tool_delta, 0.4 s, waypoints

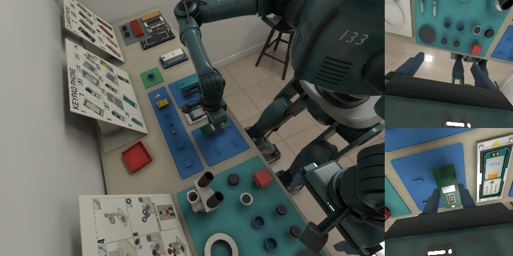R -14 619 394, -1 100 -1, -41 0 91, 44. L 175 435 61, 0 100 0, -38 0 93, 110. Base. Camera 665, -13 84 53, 99 15 0

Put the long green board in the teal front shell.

R498586501499499502499 L500500500 B500500500
